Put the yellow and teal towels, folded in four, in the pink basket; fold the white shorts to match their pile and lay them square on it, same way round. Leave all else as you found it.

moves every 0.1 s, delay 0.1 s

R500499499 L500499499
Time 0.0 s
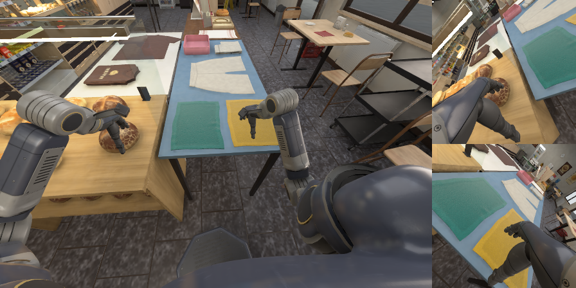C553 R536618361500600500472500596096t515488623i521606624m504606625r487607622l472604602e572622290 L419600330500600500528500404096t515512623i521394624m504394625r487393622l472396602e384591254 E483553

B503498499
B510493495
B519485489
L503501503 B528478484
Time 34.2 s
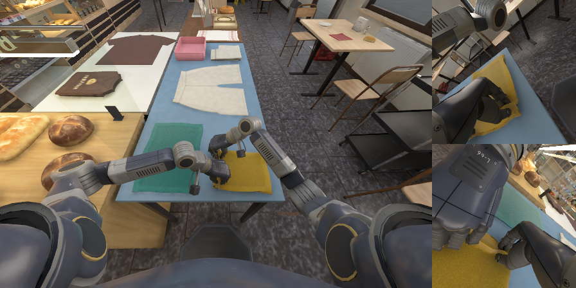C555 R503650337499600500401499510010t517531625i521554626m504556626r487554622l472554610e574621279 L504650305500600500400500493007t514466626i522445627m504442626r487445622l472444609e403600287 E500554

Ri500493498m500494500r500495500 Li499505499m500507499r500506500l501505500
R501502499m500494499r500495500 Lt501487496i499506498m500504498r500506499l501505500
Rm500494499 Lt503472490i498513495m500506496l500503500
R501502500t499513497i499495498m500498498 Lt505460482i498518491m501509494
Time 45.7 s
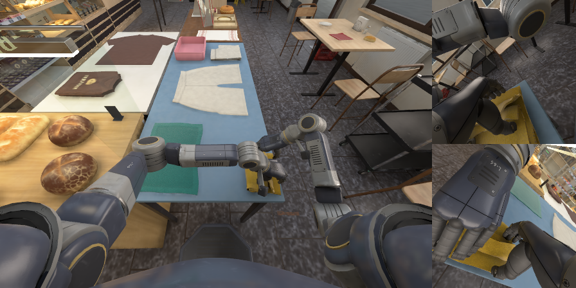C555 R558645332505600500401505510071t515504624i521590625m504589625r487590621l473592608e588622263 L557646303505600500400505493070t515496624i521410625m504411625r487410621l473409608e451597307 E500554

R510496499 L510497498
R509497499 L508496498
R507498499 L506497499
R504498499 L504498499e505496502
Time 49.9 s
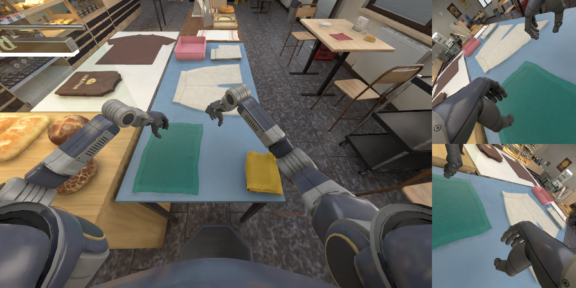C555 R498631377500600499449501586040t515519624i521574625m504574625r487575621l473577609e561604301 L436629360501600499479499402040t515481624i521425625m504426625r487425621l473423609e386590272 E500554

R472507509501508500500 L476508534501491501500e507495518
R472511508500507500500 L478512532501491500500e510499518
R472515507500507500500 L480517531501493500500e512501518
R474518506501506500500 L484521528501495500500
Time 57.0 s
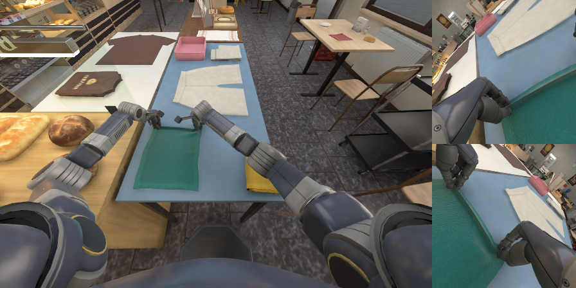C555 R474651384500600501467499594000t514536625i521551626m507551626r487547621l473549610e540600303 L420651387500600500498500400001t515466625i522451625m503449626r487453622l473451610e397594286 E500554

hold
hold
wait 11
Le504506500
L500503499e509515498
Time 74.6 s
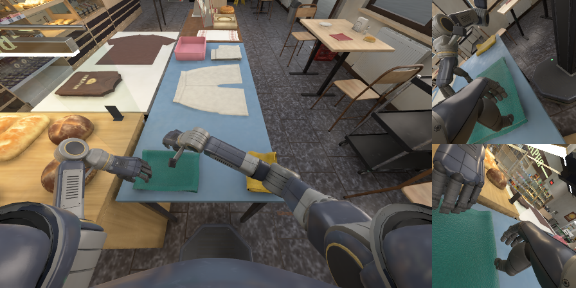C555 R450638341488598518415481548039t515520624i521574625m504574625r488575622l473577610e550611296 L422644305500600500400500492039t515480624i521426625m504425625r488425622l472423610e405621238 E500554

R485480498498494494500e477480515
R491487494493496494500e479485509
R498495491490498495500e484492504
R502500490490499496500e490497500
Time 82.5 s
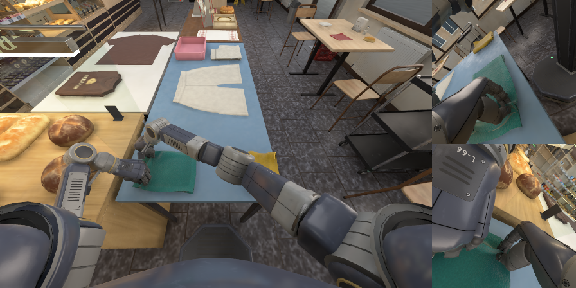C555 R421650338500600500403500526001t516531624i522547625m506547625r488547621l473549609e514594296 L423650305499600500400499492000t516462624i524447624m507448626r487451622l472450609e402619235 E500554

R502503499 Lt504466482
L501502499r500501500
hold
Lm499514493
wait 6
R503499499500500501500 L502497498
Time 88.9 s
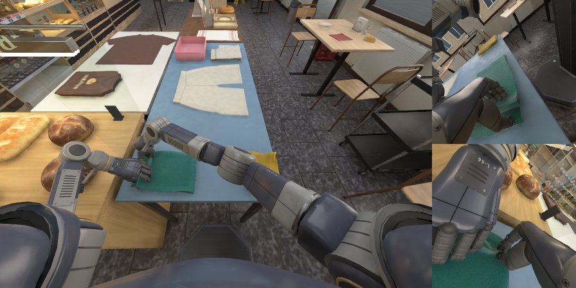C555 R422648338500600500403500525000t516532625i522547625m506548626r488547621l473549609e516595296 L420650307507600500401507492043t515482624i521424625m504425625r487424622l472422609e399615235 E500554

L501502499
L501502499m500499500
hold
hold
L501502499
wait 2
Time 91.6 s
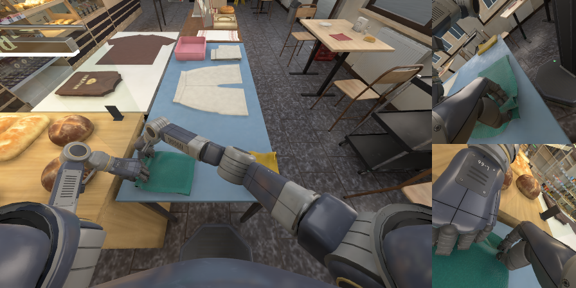C555 R422648338500600500403500525000t516532625i522547625m506548626r488547621l473549609e515595296 L420650307507600500401507492018t515472625i521438625m504441626r487447622l472446610e399616236 E500554

L500503499t504463485i499517494m500508495
Lt505463483i499519493m501510496
Lt506470485m501509496
Li499518493m501509497r500501500l500501500
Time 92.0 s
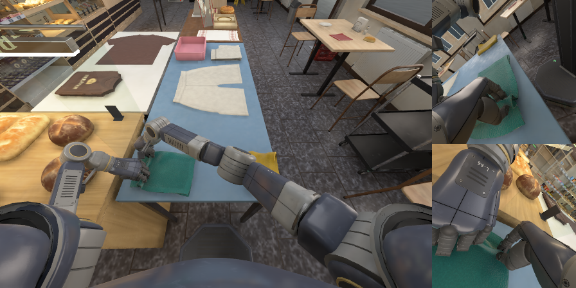C555 R422648338500600500403500525000t516532625i522547625m506548626r488547621l473549609e515595296 L420651307507600500401507492002t513458622i521440625m504442624r487444622l473442610e399616236 E500554

Lt506473486l500502500
Lm500510496
L500503499i499519493r500502500
Lm500510496l500501499
L500502499t506472486
Li499519492m501510496l500501500
Lm501511496r501502500l500501500
Lt506471485i499520492
Ll500501500
Lr500502499l500501500
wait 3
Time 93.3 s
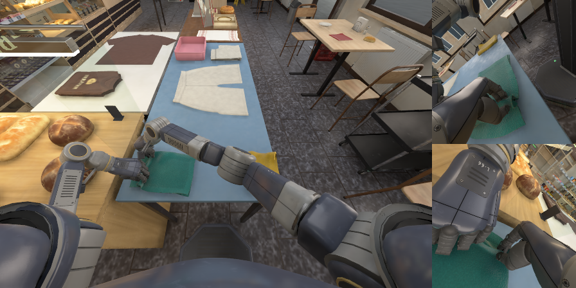C555 R422648338500600500403500525000t516532625i522547625m506548626r488547621l473549609e515595296 L420651307507600500401507492002t514459622i523441625m505443625r487446622l473446609e399616236 E500554

L500499499500500500500t505474487i497517493m500509496r500501500l500499500
L499498498t503492496i498505497m499499499r500492500l499492501
L498498498t501513502i499491500m499488500r500483500l500485501
L498497498t502520502i500487500m500487500r501485500l500482500
L499497499500500500500t502523502i500487500m500486500r501491499l501488499
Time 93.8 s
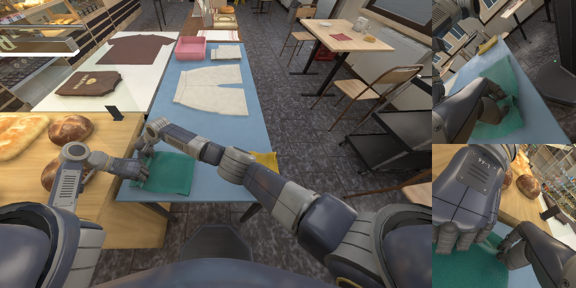C555 R422648338500600500403500525000t516532625i522547625m506548626r488547621l473549609e516595296 L419650307507600500401507492012t515463623i521437625m504436625r487435622l472435610e399615235 E500554

L499497499500500499500t500514501i500492500m500493500r500494499l500493499
L498498499t500504500i500498500
L498498499500500499500l500498500
L497499499
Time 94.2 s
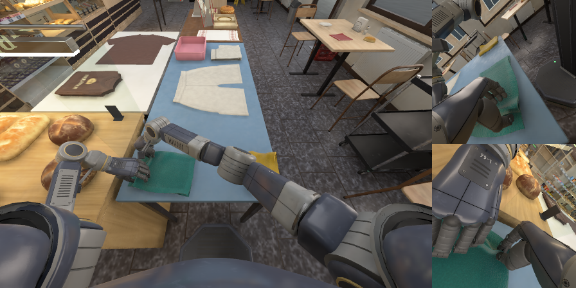C555 R422648338500600500403500525000t516532625i522547625m506548626r488547621l473549609e516595296 L418649307508600500401508492040t515481624i521426625m504427625r488427621l472426609e398615236 E500554

L497499500500500499500
L497499500500500498500
L497499499500500498500
hold
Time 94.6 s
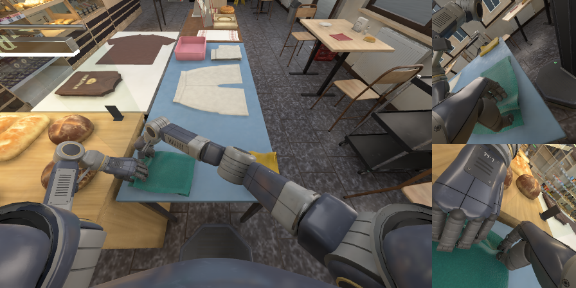C555 R422648338500600500403500525000t516532625i522547625m506548626r488547621l473549609e516595296 L417649307511599500401511492038t515480624i521427625m504427625r487426621l473425609e398615236 E500554

L500499499
hold
hold
L500502500500501499500
L500505501
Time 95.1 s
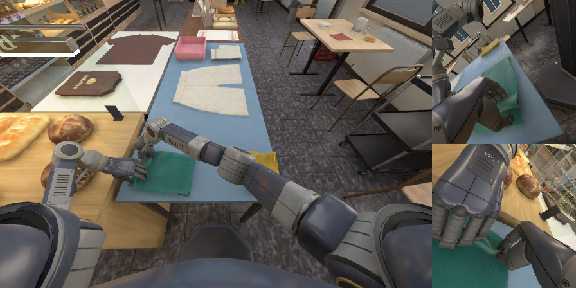C555 R422648338500600500403500525000t516532625i522547625m506548626r488547621l473549609e516595296 L416649307512599500401512493038t515480624i521427625m504427625r487426621l473425609e397614237 E500554

L500503500500500499500
hold
L501500499
hold
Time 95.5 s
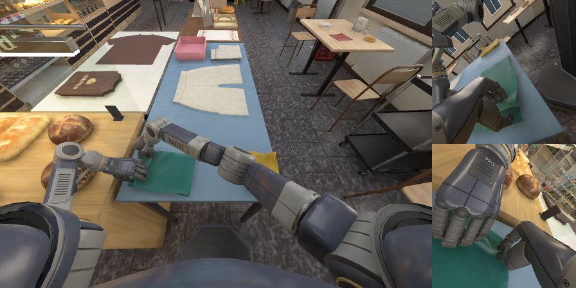C555 R422648338500600500403500525000t516532625i522547625m506548626r488547621l473549609e516595296 L416650308513599500401513493037t515479624i521427625m504427625r487426621l473425609e398615237 E500554

hold
Lt499500501
hold
L501501499
L501502499
L502503499
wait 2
L501503500
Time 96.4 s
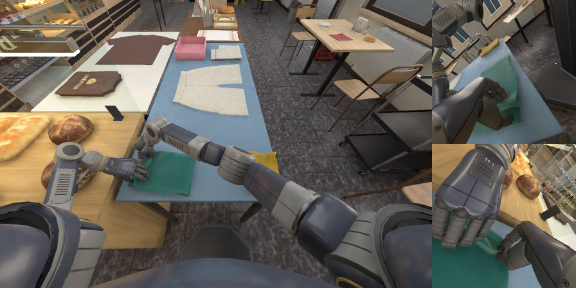C555 R422648338500600500403500525000t516532625i522547625m506548626r488547621l473549609e516595296 L416650308512599500401512493037t515479625i521427625m504427625r487426621l473425609e398615237 E500554

hold
Lt499500499
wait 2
Lm500501500
Lt500501500m500500501r500503500l500503500
Lt500496500i500503500m500501500r500505500l500505500
Lt501491499i500505499m500502499
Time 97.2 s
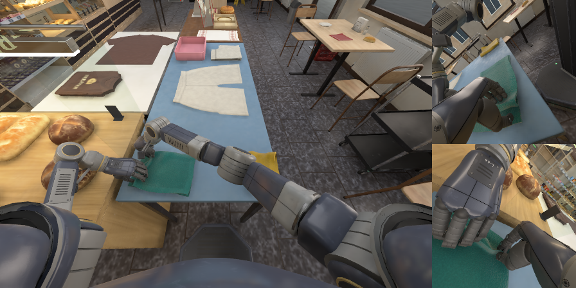C555 R422648338500600500403500525000t516532625i522547625m506548626r488547621l473549609e516595296 L416650308513599500401513493037t515479624i521427625m504427625r487427621l473425609e398615237 E500554

L502502499t501482496i500510498m500505498r500503500l500503500
L503502499500500499500t503472491i500515496m500508498r500503500l500502500
L504501499t503471489i500517495m500509498r500503500l500503500
L503501499500500498500i500514496m500508499r500504500l500504500
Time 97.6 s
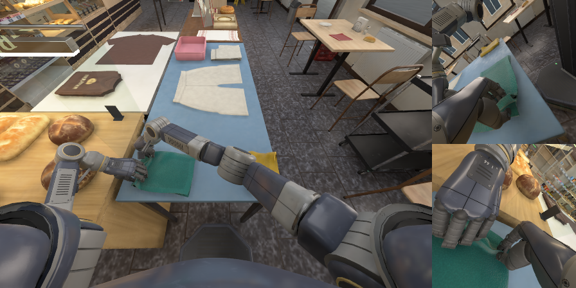C555 R422648338500600500403500525000t516532625i522547625m506548626r488547621l473549609e516595296 L417651308514599500401514493010t516460619i521436624m504433623r487432621l473430609e398615237 E500554

L503501499t502482493i499515496m500507499r500504500l500505500
L503500499500500499500t502482492i499516496m500508499r500505500l500504500
L504501499500500499500t503480491i499517495m500508498r500505500l500504500
L504501499500500499500t503479490i499518494m501509498r500505500l500504500
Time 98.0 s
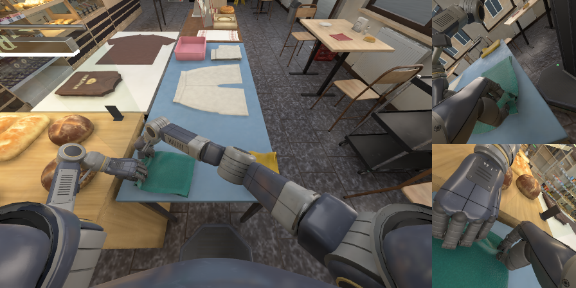C555 R422648338500600500403500525000t516532625i522547625m506548626r488547621l473549609e516595296 L418651308516599500401516493007t516459620i521437625m504436624r487437622l473435609e399616237 E500554

L504501499500500499500t503477489i499518493r500504500l500504500
L504502498500500499500i499519493m501509497r500504500
L503502498500500499500l500502500
L504502499
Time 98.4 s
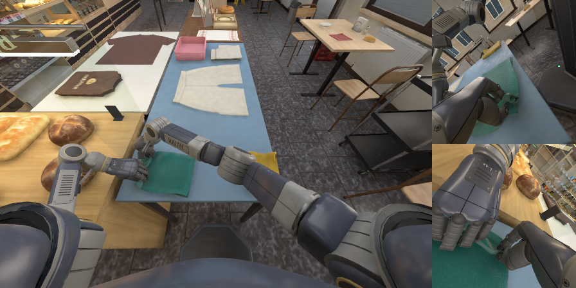C555 R422648338500600500403500525000t516532625i522547625m506548626r488547621l473549609e516595296 L419651308517598500402517493005t515458620i520438625m505439624r487440622l473439609e399616237 E500554

L504502499499500499500t504476488i500519493m500508497r500502500l500501500
Ll500501500
Lr500502500l500501500
Li499520493m500509497l500501500
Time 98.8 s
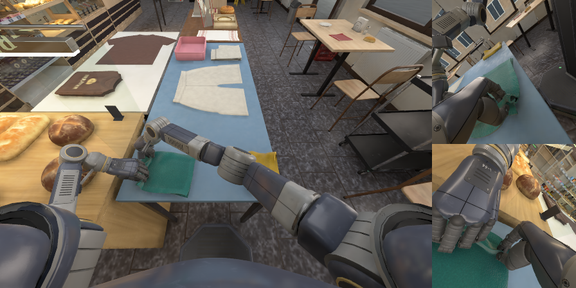C555 R422648338500600500403500525000t516532625i522547625m506548626r488547621l473549609e516595296 L420651308519598500402519493005t515459621i521438625m505439624r487442622l473441609e400616237 E500554

Lr500502499
Lt504475488l500501500
Li499520492m500509497r500503499
Ll500501500
Lt504474487i499521492l500501500
Lm500510496
Ll500501500
R502497499 L502501498500500501500r501503500
R504494499500499501500 L503497498500500503500t504473487l500501500
R506491499500498502500 L506491498500500505500
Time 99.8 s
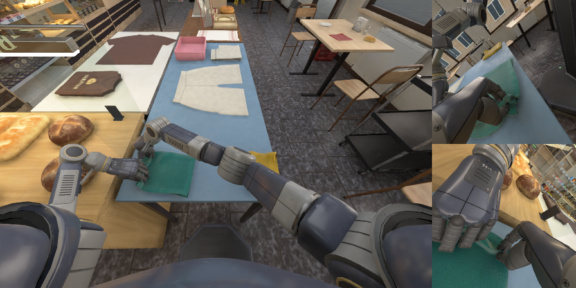C555 R422648338500600500403500525000t516532625i522547625m506548626r488547621l473549609e517595296 L420650308518598500402518493005t515459621i521439626m505440625r487443622l473443609e400616237 E500554

R509487499500498504500 L508486497500500507500i499521491m500510496r500503499l500501500
R511485499500498505500 L510483497500499508500t504472486i499522491m500511496l500501500
R513486498500499505500 L512483497500499509500i498522491
R514486498500500505500 L513485497500500509500r500504499l500502500
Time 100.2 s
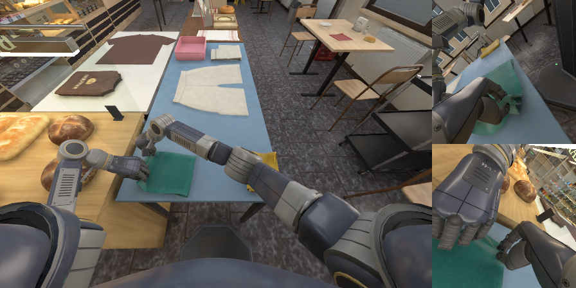C555 R425643338495600500403495522000t516532625i522548625m506548626r488547621l473549609e522598297 L422645307509600500401509493004t515459622i523439626m504440625r487443623l473443610e399616236 E500554

R516486498500500506500 L513486496500500509500
R517487498500500506500 L514488496500500509500t506471485m501511496e494495504
R518489498500500506500 L516490496500500509500i499521492e491492504
R518491498500500507500 L517492496501500509500e487488505
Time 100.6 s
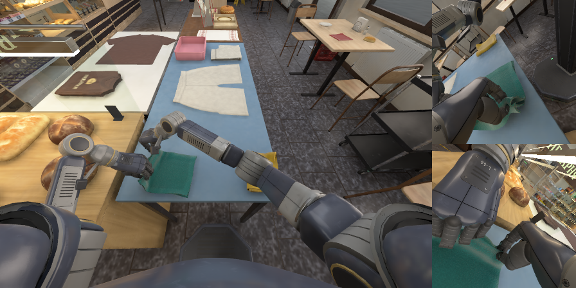C555 R431637337486599500404486522000t516532625i522548625m506548626r488547621l473549609e531604297 L427639306495600500400495493004t513460622i520440625m504441625r487444623l472445610e397614238 E500554

R519492498500500507500 L518493496501500509500t506469484i500521491m500511495r501504499e487487507
R518494499500500506500 L518494496500500508500i500521491l500502499
R517495499500500505500 L517496496500500507500i499521491m500511495r501504499
R514497499500500504500 L514498497500500506500
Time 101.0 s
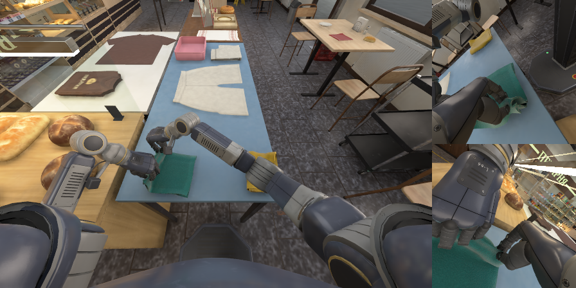C555 R439634336475597500406475522000t516533625i522548625m506548626r488547621l473549609e542612294 L435636305480598501402480493004t513461623i519442625m504442625r487445623l472445609e392609242 E500554

R511498499501500503500 L510499497500500505500l501501500
R507499500501500502500 L507499497
R504499500500500501500
hold
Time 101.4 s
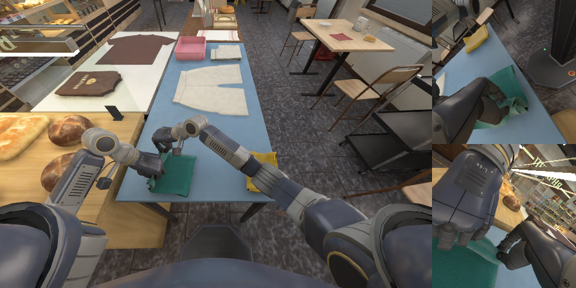C555 R442633335471596501407472522000t516533625i522548625m506548626r488547621l473549609e544614292 L438636304474597501404474493004t512461623i518442625m504442625r487445623l472446609e392609245 E500554

Lt507467483
R501500501
hold
hold
R505500500500500501500 L504500498500500502500
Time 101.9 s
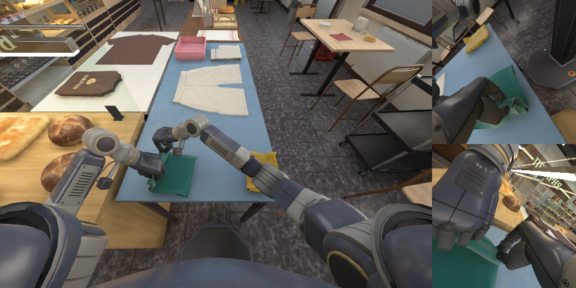C555 R442633335471596500407471522000t516533625i522548625m506548626r488547621l473549609e545614292 L439636304474597501404474493004t512461623i518442625m504442625r487445623l472446609e392609245 E500554

R511501500500500503500 L509501497499500503500
R517503499500501504500 L513502496499501504500
R520504498501501505500 L516504495499502505500
R521505498501501505500 L517505494499502505500
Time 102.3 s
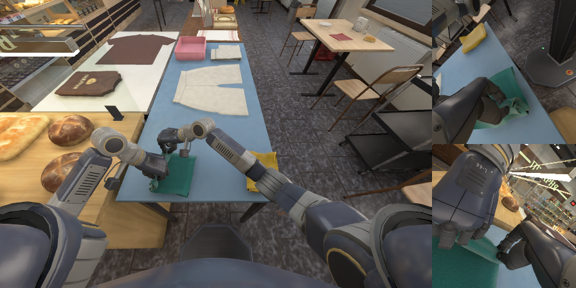C555 R448634334465594501409466523000t516533625i522548625m507548627r488547621l473549609e550619287 L443637303468595501405468495004t512461623i518442625m504442625r487445623l472446609e392609250 E500554

R520507499500501505500 L516505494499502505500
R519508499500501505500t504538482 L515506495499502505500
R518509499500501505500 L514508495499501505500r501508496
R518511499500501505500 L513509494499501505500
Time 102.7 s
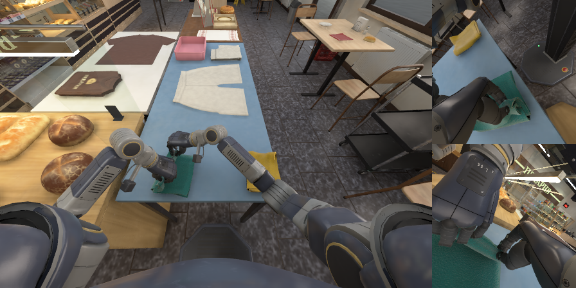C555 R455637333459591501412460524000t516533625i522549625m507548627r488547621l473549609e554623280 L449639302462592501408462498004t513462623i518442625m504443625r487445623l472446609e393609255 E500554

R517513499500501505500 L513510494499502505500
R515513500500501505500 L511510495499502505500
R513512501500501504500 L508510496499501504500
R510510501500500503500 L506508496499500503500
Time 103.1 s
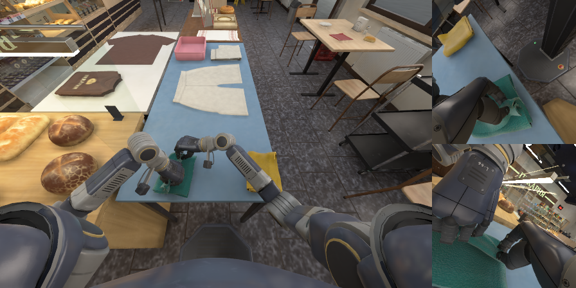C555 R460643332452588500415454525000t516534625i522549625m507549627r488547621l473549609e557628272 L454643301455589501411455501004t513462623i518442625m504443625r487446622l472446609e395610260 E500554

R507507502 L504506496499500502500
R505504502501501501500
L501501497
Lm501510496
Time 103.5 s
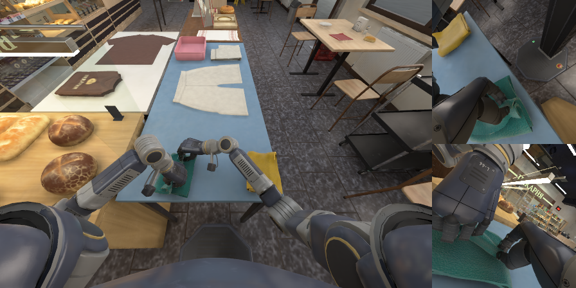C555 R462645331450586501417451525000t516534624i522549625m507549627r488547621l473549609e557629268 L455645300453588501412453501004t513462623i518443625m504443625r487446622l472446609e397610262 E500554

hold
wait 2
R501499503500500497500 L499499498499500499500r501506498
R500498502501500494500t502527489i498488495m498495496r499507502l497507502 L498498498499500497500t505477490i502512495m500503498r501499500l499495502
R500497502501499493500t499500499i499513502m498518501r498525503l496522504 L498498498500499496500t503505500i503490501m500486501r500484501l498483503
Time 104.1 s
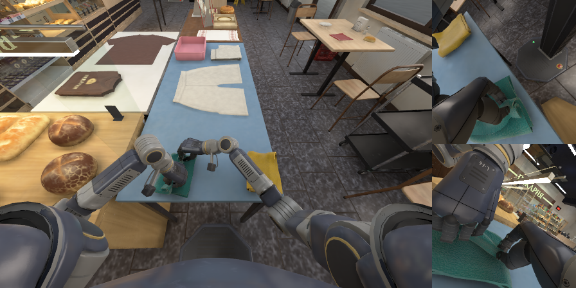C555 R462645331451587500416452525000t516534624i522549625m507549627r488547621l473549609e557629269 L455645300454589501411454501004t513462623i518443625m504443625r487446622l472446609e397611262 E500554

R500497502501499493500t498475500i501535501m498538501r499534502l499535501e502494514 L498497498500499496500t502530502i502472501m500473501r500472500l499470501
R499498501501500493500t498467500i499535500m499539500r500531500l501531499 L498497499499500495500t501536501r501470499l500472498
R498498499500499494500i498525498m499524497r502517498l502519497 L498498500500500495500t500531500i500476499m500483500r501479498l501482497
R497498498500499494500t500487499i498513498m500509497r502510498l503509498 L498498500500500495500t500513499i500490499m500490499r501489498l503491497
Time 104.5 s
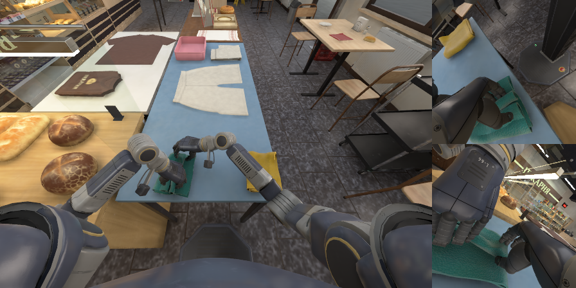C555 R462644332461592501411462524058t515510625i523581627m504585627r486582624l470584611e557626275 L454644300461592500408461501057t515490625i521417626m504418626r487417623l471416611e396611257 E500554

R498498499500500493500t500498500r501506498l502506498 L499498499500500495500t500503499r500496499l501493498e497499492
R498497499500499494500i500503500 L498498499500500494500t500499500
R498498499500499494500 L498498500500500494500
R498498498500500494500 L498498500500500494500
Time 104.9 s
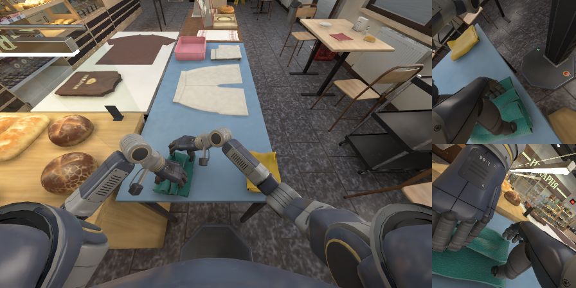C555 R461643332470595500407471523070t515504625i521589625m504589625r488589621l473591608e556624280 L453643300469595500405469501070t515496624i521411626m504411625r487410621l473409609e395611252 E500554

R498498499501500494500 L498498499500500494500l500499500
R497498499501499494500 L498499499500500494500
R497498499500499494500 L498499500500500493500
R498499499500500494500 L498499500500500493500
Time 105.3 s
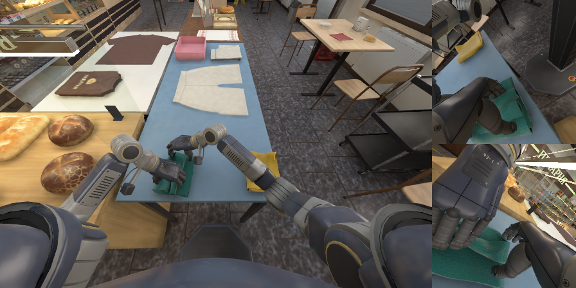C555 R460643332478598501405479522070t515504625i521589626m504589625r488590621l473592608e555622283 L453643301477597500403477501070t515496624i521411626m504411625r487410621l473409608e395612248 E500554

R498499499500500494500 L498499499500500494500
R498499499500500494500 L498499499500500494500
R498499499500500494500 L498500500500500494500
R498501499500500494500 L498501500500500494500
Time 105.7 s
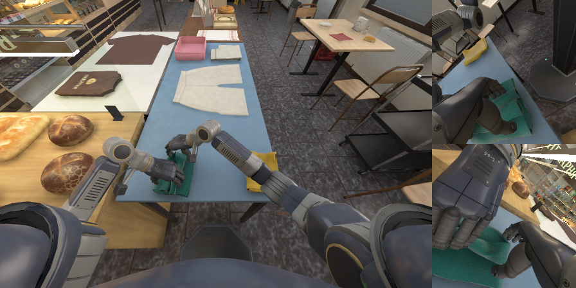C555 R459643332489599500403489522070t515504625i521589626m504589625r488590621l473592608e551618288 L452642301488599500401488501070t515496624i521411626m504411625r487410621l473408608e396614242 E500554

R498501499500500494500 L498501500500500494500
R498501499500500494500 L498501499500500494500
R498502499500500493500 L498502499500500494500
R498502499500500493500 L499502500500500494500
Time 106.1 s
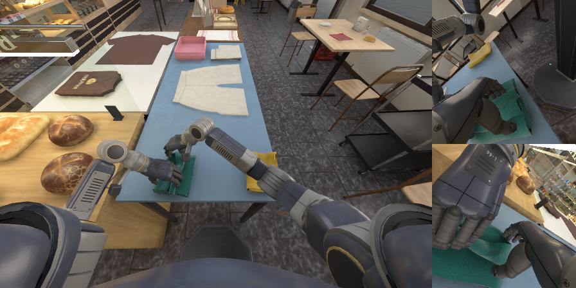C555 R458644332499600500403499522070t515504625i521589626m504589625r488590621l473592608e548615292 L451643301498600500400498501070t515496624i521411626m504411625r487410621l473408608e398615238 E500554

R498502499500500495500 L499502500500500494500
R499500499500500497500
hold
hold
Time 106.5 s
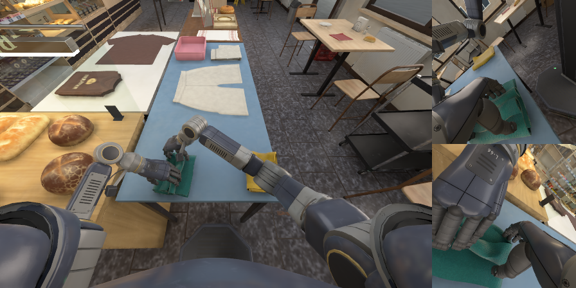C555 R458644332506600500403506523070t515504625i521589626m504589625r488590621l473592608e546613294 L450644301505600500400505501070t515496624i521411626m504411625r487410621l473408608e399616237 E500554

R501500499
hold
hold
R502501498 L503502499
R503502496501499501500 L505505500
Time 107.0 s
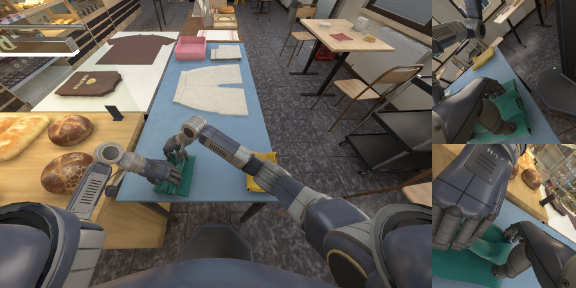C555 R458644332506600500403506522070t515504625i521589626m504589625r488590621l473592608e546613293 L451644301504600500400504501070t515496624i521411626m504411625r487410621l473408608e400616237 E500554

R505502496 L508505500500500499500
R508502496 L511504500
R510501497 L513502500
R511500498 L513500499
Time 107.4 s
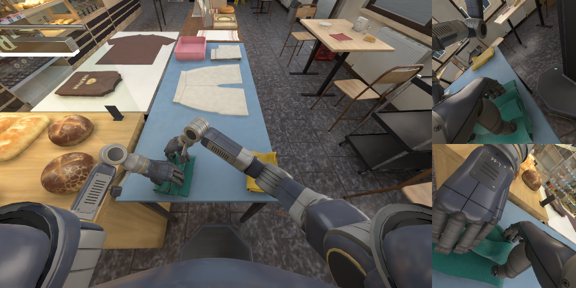C555 R460645331505600501402505522070t515504625i521589626m504589625r488590621l473592608e548615292 L454646302505600500400505501070t515496624i521411626m504411625r487410621l473408608e401618237 E500554

R513499498 L514499498
R514499498i500500499 L515498497
R514499498 L514498497
R514499498 L514499498
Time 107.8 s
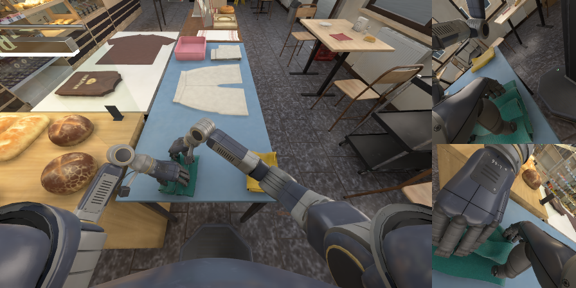C555 R465645330505600501403505522070t515504625i521589625m504589625r488590621l473592608e552617289 L460646301505600500400505501070t515496624i521411626m504411625r487410621l473408608e403619239 E500554

R513498498 L514499499
R513498498i500500501 L514498498
R513498499 L513498497
R513498498 L513498498
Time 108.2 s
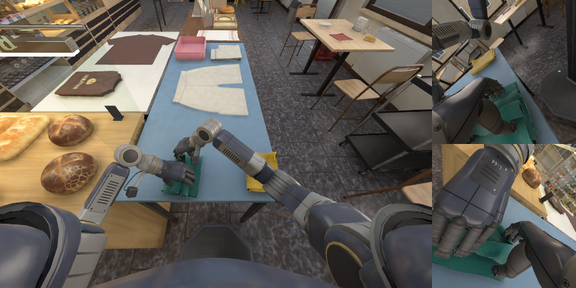C555 R471645330505600501403505522070t515504625i521590625m504589625r488590621l473592608e555619287 L466646301505600500400505501070t515496624i521411626m504411625r487410621l473408608e404620241 E500554

R513498498e509501497 L514497498
R513497498 L514497498
R512497499 L512497498
R510497499 L510498498
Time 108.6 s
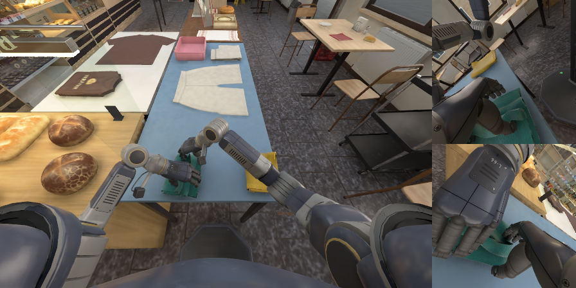C555 R476644329505600501403505522070t515504625i521589626m504589625r488590621l473592608e559620285 L471645300505600500400505501070t515496624i521411626m504411625r487410621l473408608e406621244 E500554

R507498499 L508498498
R505499499 L505498499
R503499499 L503499499
hold
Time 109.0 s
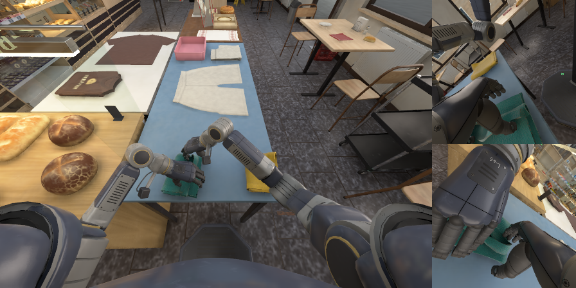C555 R479644329505600501403505522070t515504625i521589626m504589625r488590621l473592608e560621284 L474644300505600500400505501070t515496624i521411626m504411625r487410621l473408608e406622245 E500554

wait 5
R500499499
hold
hold
hold
R504500499 L503500499
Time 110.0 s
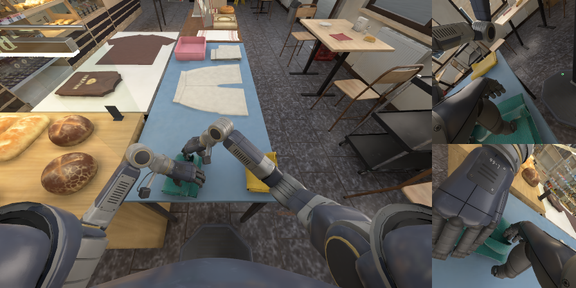C555 R479644329505600501403505522070t515504625i521589626m504589625r488590621l473592608e560620284 L474644300505600500400505501070t515496624i521411626m504411625r487410621l473408608e406622245 E500554

R507501498 L506500499
R511501498 L510501498
R514501499499501500500 L513501498
R514501499 L515501498
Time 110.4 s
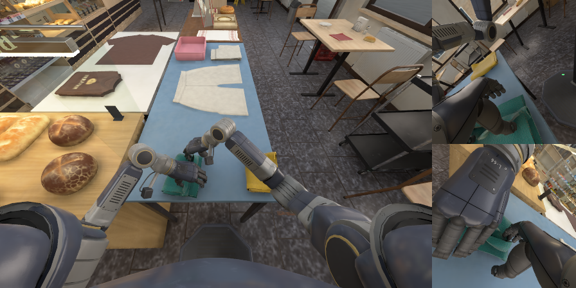C555 R482644329505600501403505522070t515504625i521589626m504589625r488590621l473592608e561622283 L477645300505600499400505501070t515496624i521411626m504411625r487410621l473408608e407622246 E500554

R514501498 L514501499
R514500498 L514500499
R514499499 L514500498
R514499499 L514499498
